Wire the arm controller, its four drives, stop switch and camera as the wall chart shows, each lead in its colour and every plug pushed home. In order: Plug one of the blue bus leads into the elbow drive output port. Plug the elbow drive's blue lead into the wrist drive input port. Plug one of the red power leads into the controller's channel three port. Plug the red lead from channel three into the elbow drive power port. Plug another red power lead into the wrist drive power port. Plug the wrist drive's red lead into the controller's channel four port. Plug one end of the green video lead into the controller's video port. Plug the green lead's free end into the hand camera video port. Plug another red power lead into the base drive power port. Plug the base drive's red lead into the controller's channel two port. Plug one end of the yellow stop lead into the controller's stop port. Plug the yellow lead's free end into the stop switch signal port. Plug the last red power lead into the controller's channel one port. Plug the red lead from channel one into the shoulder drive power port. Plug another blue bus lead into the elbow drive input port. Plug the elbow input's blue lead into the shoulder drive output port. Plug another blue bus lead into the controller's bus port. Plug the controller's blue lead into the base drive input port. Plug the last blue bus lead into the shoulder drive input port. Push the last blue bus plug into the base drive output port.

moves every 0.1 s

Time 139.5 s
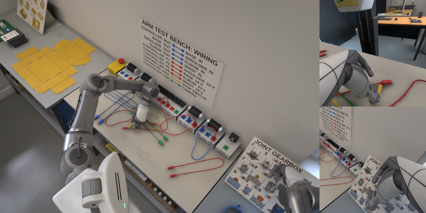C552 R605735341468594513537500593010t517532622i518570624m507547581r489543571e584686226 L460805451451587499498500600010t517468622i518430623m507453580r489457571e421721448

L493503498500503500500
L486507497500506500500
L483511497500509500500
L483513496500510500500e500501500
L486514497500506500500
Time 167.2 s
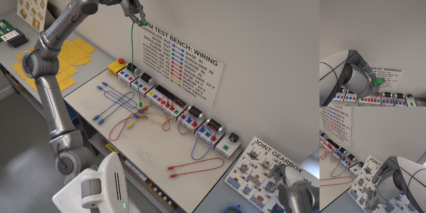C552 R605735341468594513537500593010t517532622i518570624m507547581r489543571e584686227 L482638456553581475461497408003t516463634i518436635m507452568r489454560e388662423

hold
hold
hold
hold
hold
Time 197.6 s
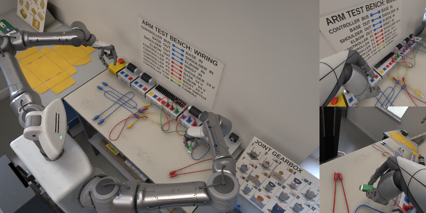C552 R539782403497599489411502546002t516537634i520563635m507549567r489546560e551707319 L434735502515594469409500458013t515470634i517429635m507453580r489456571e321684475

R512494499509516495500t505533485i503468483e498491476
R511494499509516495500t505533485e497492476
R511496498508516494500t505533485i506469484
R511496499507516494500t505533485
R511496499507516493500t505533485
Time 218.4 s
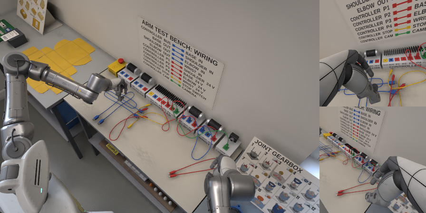C552 R551735350468594513537500593012t515531634i517571635m507547580r489543571e533694235 L452766472526596493474500403010t517468622i518430624m507453581r489456572e346692451

L512518504501482502500
L512519504501482502500
L511519503501483502500
L511519503500483502500e538510505
L511520504500482502500e541509503
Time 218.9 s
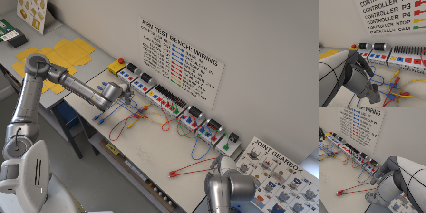C552 R551735350468594513537500593012t515531634i517571635m507547580r489543571e533694235 L458776475524597501504500400010t517468622i518430624m507453581r489456572e365697455

L511522504500482502500
L511523504500482502500
L511524504500482502500
L511526503500483502500
L511528503500484502500e538519495
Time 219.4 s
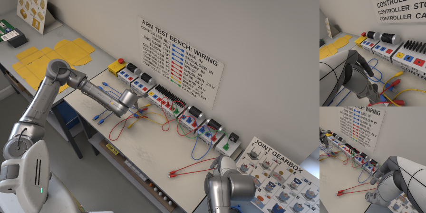C552 R551735350468594513537500593012t515531634i517571635m507547580r489543571e533694235 L465789477519598507538499407010t517468622i518430624m507453581r489456572e385706455

L509529503500485502500
L506526502500490501500
L502521501500496500500
L499511501
hold
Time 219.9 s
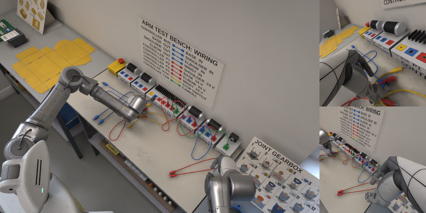C552 R551735350468594513537500593012t515531634i517571635m507547580r489543571e533695235 L469803479515598510554500416010t517468622i518430624m507453581r489456572e395715453

hold
hold
hold
L499499500500499500500
L502501502500500499500
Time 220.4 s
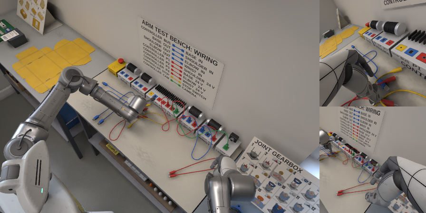C552 R551735350468594513537500593012t515531634i517571635m507547580r489543571e533695235 L469803479515598510554500416010t517468622i518430624m507453581r489456572e395715453

L507505505501501498500
L511509508502501498500
L513512509502501498500
L511513509502501497500
L508514507
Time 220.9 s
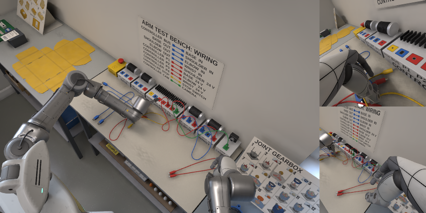C552 R551735350468594513537500593012t515531634i517571635m507547580r489543571e533695235 L475809483518598512553500415010t517468622i518430624m507453581r489456572e399720452

L504512504e511509496
L502509501
L500505500
L499503500
hold
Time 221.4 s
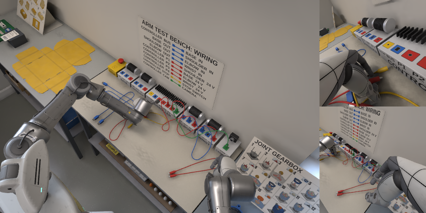C552 R551735350468594513537500593012t515531634i517571635m507547580r489543571e533694235 L477813484519597512553501415010t517468622i518430624m507453581r489456572e402723451

hold
Li499500500
hold
hold
L498500501
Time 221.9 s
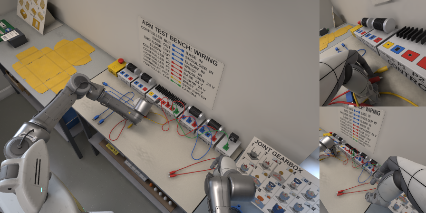C552 R551735350468594513537500593012t515531634i517571635m507547580r489543571e533694235 L477813484519597513553501415010t517468622i518430624m507453581r489456572e402723451

hold
hold
hold
Li500501499
Lt501496500i501504500
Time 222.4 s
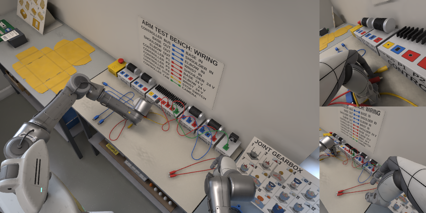C552 R551735350468594513537500593012t515531634i517571635m507547580r489543571e533694235 L477814485519597513553501415010t517468622i518430624m507453581r489456572e402723451

Lt501495500i501505500
Lt501495500
Lt501495500i500505500
Lt501495500i500505500
Lt500498499i500502499
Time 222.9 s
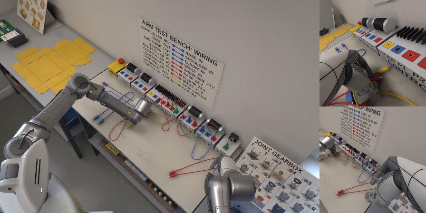C552 R551735350468594513537500593012t515531634i517571635m507547580r489543571e533694235 L477813485519597513553501415001t518462622i519436624m507453580r489456572e402723451

Lt502485494i503515492m500500498r500500498
Lt503473487i506526483m500500496r500500497
Lt504467483i507531478r500500497
Lt504468483m500500496r500500497
Lt504469483m500500497r500500497
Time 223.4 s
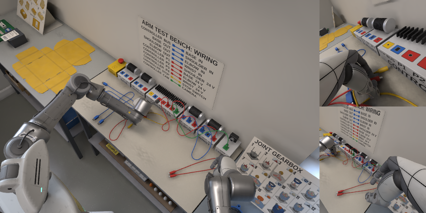C552 R551735350468594513537500593012t515531634i517571635m507547580r489543571e533694235 L477814485519597513553501415000t518459622i519438623m507453576r489456568e402723451

Lt504469483m500500497r500500497
Lt504469482m500500497r500500497
Lt504469483m500500497r500499497
Lt504469483m500500497r500499497
Lt504469483m500500497r500499497
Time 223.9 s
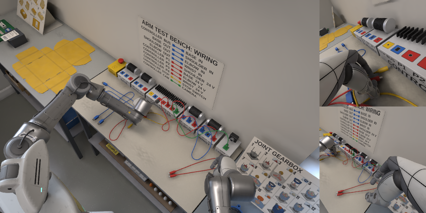C552 R551735350468594513537500593012t515531634i517571635m507547580r489543571e533694235 L477814485519597513553501415000t518459622i519438623m507453571r489456564e402723451

Lt504469483m500499498
Lt504469483m500499498r500499498
L498495498t504469483m500499499
L496489497t504469483m500499499r500499499
L494481495t504469482
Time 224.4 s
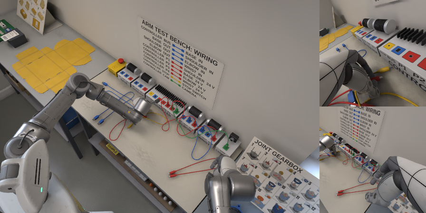C552 R551735350468594513537500593012t515531634i517571635m507547580r489543571e533694235 L476811484519597513553501415000t518459622i519438623m507452568r489454560e401722451

L493474492t504469482
L492467489500502500500t504469483
L490462488500505500500t504469483e484474504
L489456485500508499500t504469483e478469504
L488453482500511498500t504469482e475468503
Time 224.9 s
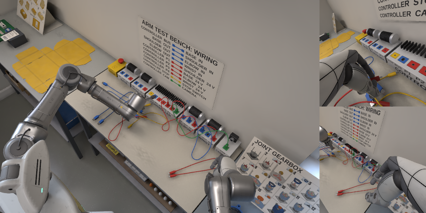C552 R551735350468594513537500593012t515531634i517571635m507547580r489543571e533694235 L472793478521597512547501412000t518459622i519438623m507451568r489454560e392709454

L489451481501513498500t504469482e471468502
L489451481501514498500t504469482e471471500
L490451482500515498500t504469483e470471498
L492450483500516497500t504469483e468473497
L493449486500517497500t504469483e468475495
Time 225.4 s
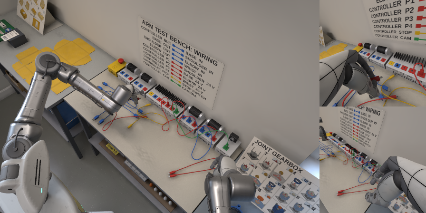C552 R551735350468594513537500593012t515531634i517571635m507547580r489543571e533694235 L468766468529595507521501402000t518459622i519438623m507451568r489454560e374692454

L494448490500517497500t504469482
L496448492499518497500t504469482
L496449493499518497500t504469482
L497448494499518496500t504469483e470482490
L498449495499518496500t504469483e473483490
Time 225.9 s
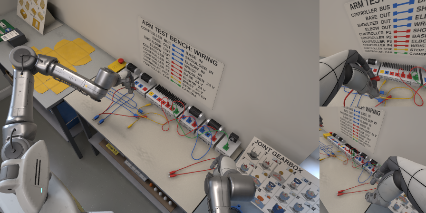C552 R551735350468594513537500593012t515531634i517571635m507547580r489543571e533694235 L466738463535594496488500401000t518459622i519438623m507451568r489454560e356681449

L498448496499518496500t504469482e477486490
L498449496499518496500t504469482e480489491
L499449497499518496500t504469482e485489491
L499448498498518497500t504469483
L499447498498517497500t504469483
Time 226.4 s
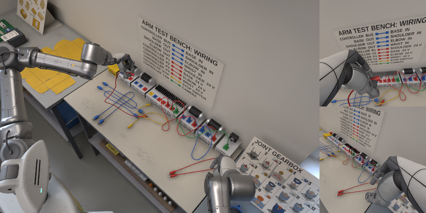C552 R551735350468594513537500593012t515531634i517571635m507547580r489543571e533694235 L466710460537591482455500411000t518459622i519438623m507451568r489454560e345674444

L500446498498517497500t504469482
L500447498498517497500t504469482
L500448498498516497500t504469482
L500449498499514498500t504469483e515487497
L500450498499513498500t504469483e519486496
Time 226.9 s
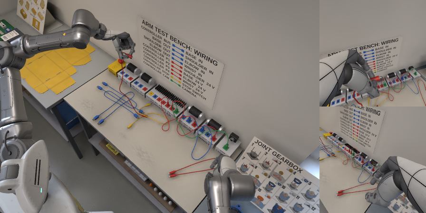C552 R551735351468594513537500593012t515531634i517571635m507547580r489543571e533694235 L467684459535588468432500427000t518459622i519438623m507451568r489454560e348669442

L500455498499511498500t504469482e521488497
L500461499499508499500t504469482
L500468499499506499500t504469482
L500476499499505499500t504469483
L499485499t504469482
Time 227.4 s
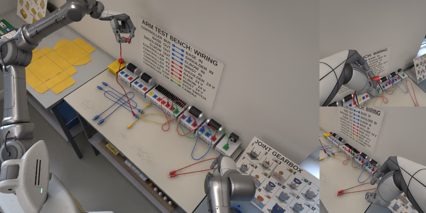C552 R551735350468594513537500593012t515531634i517571635m507547580r489543571e533694235 L467661458530587460420501440000t518459622i519438623m507451568r489454560e358663440

L498494500500501500500t504469482
Lt504469482
Lt504469482
Lt504469482
Lt504469482
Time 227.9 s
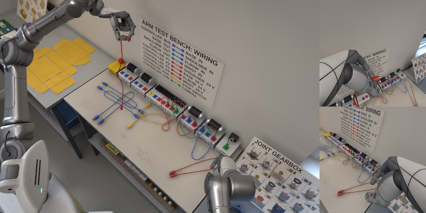C552 R551735350468594513537500593012t515531634i517571635m507547580r489543571e533694235 L467660458530587460419500441000t518459622i519438623m507451568r489454560e358663440

Lt504469482
Lt504469482
Lt504469482
Lt504469482
Lt504469482
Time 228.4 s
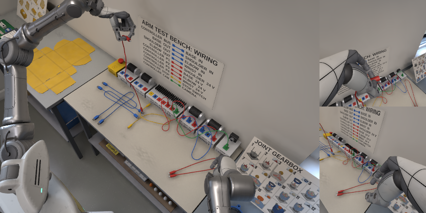C552 R551735350468594513537500593012t515531634i517571635m507547580r489543571e533694235 L467660458530587460419500441000t518459622i519438623m507451568r489454560e358663440

Lt504469482
Lt504469482
Lt504469482
Lt504469482
Lt504469482i507530479
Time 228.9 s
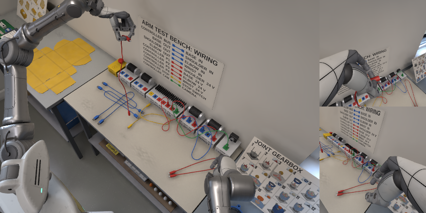C552 R551735350468594513537500593012t515531634i517571635m507547580r489543571e533694235 L467660458530587460419500441000t518459622i519438623m507451568r489454560e358663440

Lt504469482
Lt504469482
Lt504469482
Lt504469482
Lt504469482
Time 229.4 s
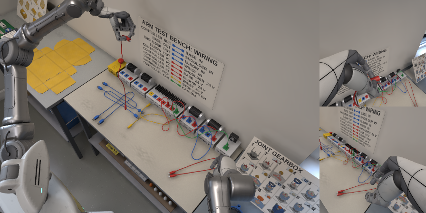C552 R551735350468594513537500593012t515531634i517571635m507547580r489543571e533694235 L467660458530587460419500441000t518459622i519438623m507451568r489454560e358663440

Lt504469482
Lt504469482
Lt504469482
Lt504469482
Lt504469482
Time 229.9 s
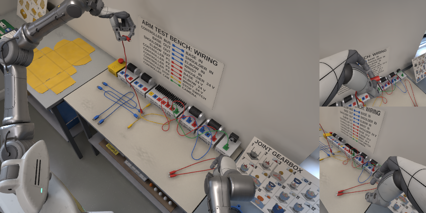C552 R551735350468594513537500593012t515531634i517571635m507547580r489543571e533694235 L467660458530587460419500441000t518459622i519438623m507451568r489454560e358663440

Lt504469482
Lt504469482
Lt504469482
Lt504469482
Lt504469482
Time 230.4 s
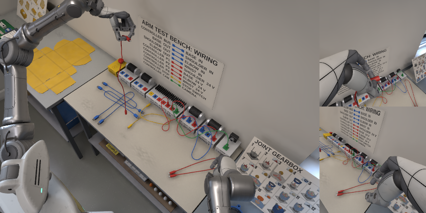C552 R551735350468594513537500593012t515531634i517571635m507547580r489543571e533694235 L467660458530587460419500441000t518459622i519438623m507451568r489454560e358663440

Lt504469482
Lt504469482
Lt504469482
Lt504469482
Lt504469482
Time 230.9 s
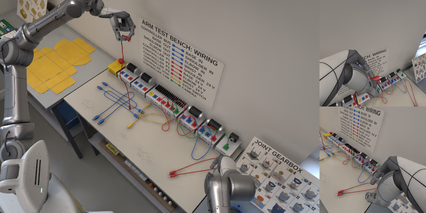C552 R551735350468594513537500593012t515531634i517571635m507547580r489543571e533694235 L467660458530587460419500441000t518459622i519438623m507451568r489454560e358663440

Lt504469482
Lt504469482
Lt504469482
Lt504469482
Lt504469482
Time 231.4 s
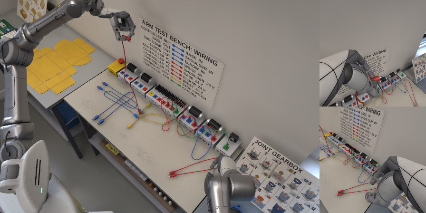C552 R551735350468594513537500593012t515531634i517571635m507547580r489543571e533694235 L467660458530587460419500441000t518459622i519438623m507451568r489454560e358663440

Lt504469482
Lt504469482
Lt504469482
Lt504469482
Lt504469482
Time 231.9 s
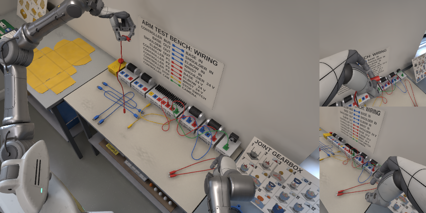C552 R551735350468594513537500593012t515531634i517571635m507547580r489543571e533694235 L467660458530587460419500441000t518459622i519438623m507451568r489454560e358663440

Lt504469482
Lt504469482
Lt504469482
Lt504469482
Lt504469482
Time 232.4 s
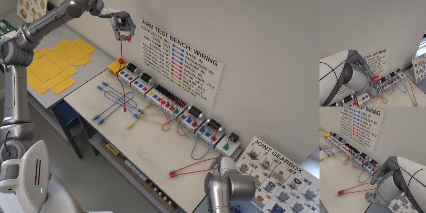C552 R551735350468594513537500593012t515531634i517571635m507547580r489543571e533694235 L467660458530587460419500441000t518459622i519438623m507451568r489454560e358663440

Lt504469482
Lt504469482
Lt504469482
Lt504469482
Lt504469482
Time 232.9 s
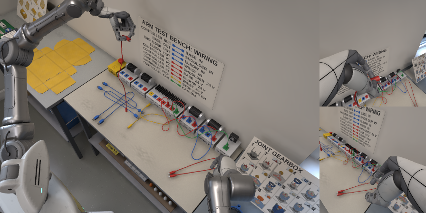C552 R551735350468594513537500593012t515531634i517571635m507547580r489543571e533694235 L467660458530587460419500441000t518459622i519438623m507451568r489454560e358663440

Lt504469482
Lt504469482
Lt504469482
Lt504469482
Lt504469482
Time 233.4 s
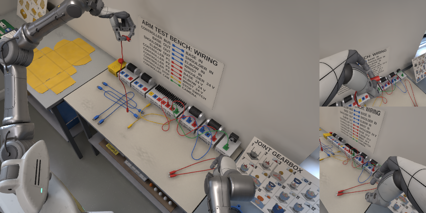C552 R551735350468594513537500593012t515531634i517571635m507547580r489543571e533694235 L467660458530587460419500441000t518459622i519438623m507451568r489454560e358663440

Lt504469482
Lt504469482
Lt504469482
Lt504469482
Lt504469482
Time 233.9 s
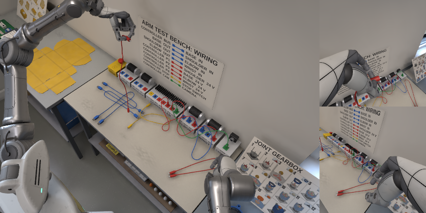C552 R551735350468594513537500593012t515531634i517571635m507547580r489543571e533694235 L467660458530587460419500441000t518459622i519438623m507451568r489454560e358663440

Lt504469482
Lt504469482
Lt504469482
Lt504469482
Lt504469482
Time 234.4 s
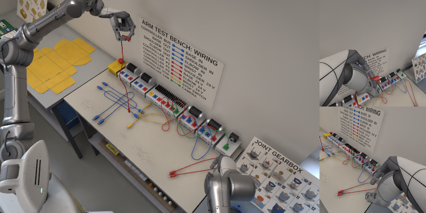C552 R551735350468594513537500593012t515531634i517571635m507547580r489543571e533694235 L467660458530587460419500441000t518459622i519438623m507451568r489454560e358663440

Lt504469482
Lt504469482
Lt504469482
Lt504469482
Lt504469482
